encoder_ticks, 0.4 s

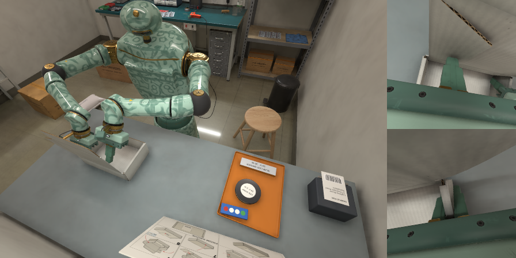R joints 110 28 -104 93 97 -83 95, 629 -121 822, 35 -1 -94, -3 -100 0, 9. L joints 112 25 -90 95 93 -91 101, 651 68 936, 55 -9 -83, -1 -100 10, 0. Torso joints 186. Base. Camera 886 515 1534, -61 -24 -75, -34 94 -3
3300,2362,864,3102,3157,1103,3132,9,3328,2331,1021,3126,3110,1013,3199,0,186,0,0,2048

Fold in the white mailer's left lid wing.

3312,2368,866,3120,3160,1096,3138,42,3374,2392,983,3331,3165,935,3357,35,186,0,0,2048
